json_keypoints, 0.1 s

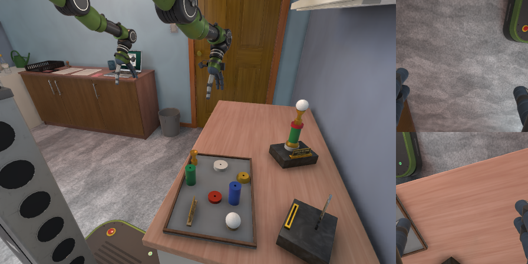R 625 -269 222, 0 0 -100, 100 0 0, 126, tips 0 -75 146, 12 74 147, -12 74 147. L 633 292 222, 0 0 -100, -100 0 0, 126, tips 0 75 145, 12 -74 147, -12 -74 147. Base. Camera -232 -612 535, 77 39 -50, 44 -90 -2
{"right": {"points": [625.8, -268.5, 342.4, 552.4, -268.5, 222.6, 698.5, -268.5, 222.2], "thumb": [0.0, -74.8, 145.6], "index": [11.5, 73.6, 146.7], "middle": [-11.5, 73.6, 146.7]}, "left": {"points": [633.1, 292.0, 341.6, 559.7, 291.9, 221.9, 705.8, 291.9, 221.4], "thumb": [0.0, 75.2, 145.4], "index": [11.5, -74.1, 146.5], "middle": [-11.5, -74.1, 146.5]}, "base": [0.0, 0.0, 0.000]}

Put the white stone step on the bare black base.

{"right": {"points": [621.8, -270.4, 330.7, 549.3, -270.9, 210.4, 695.4, -269.7, 211.0]}, "left": {"points": [633.1, 291.8, 341.6, 559.8, 291.8, 221.8, 705.9, 291.8, 221.5]}}
